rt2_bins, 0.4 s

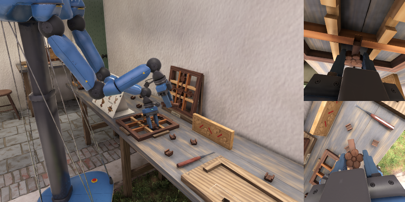R 638 -217 270, 37 0 -93, -28 -95 -11, 42. L 562 -16 33, 21 -35 -91, 86 52 0, 42. Base. Camera 496 -1337 714, 4 93 -36, 100 -5 -1

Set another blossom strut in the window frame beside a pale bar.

0 128 128 128 128 128 128 168 128 127 121 133 131 128 167 128 128 128
